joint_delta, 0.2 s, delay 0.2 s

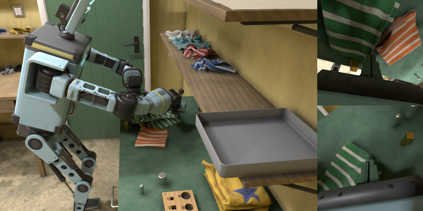R joints 90 13 -82 55 -88 46 -34, 656 0 846, 26 56 -78, 92 -40 1, 2. L joints 83 12 -80 100 -116 78 108, 409 -82 865, 3 -34 -94, 41 -86 32, 2. Torso joints 449. Base. Camera 407 -1305 1600, 9 88 -47, 99 -10 0

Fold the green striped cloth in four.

R491500505485507497477498 L494483490472490494493499 B500500500
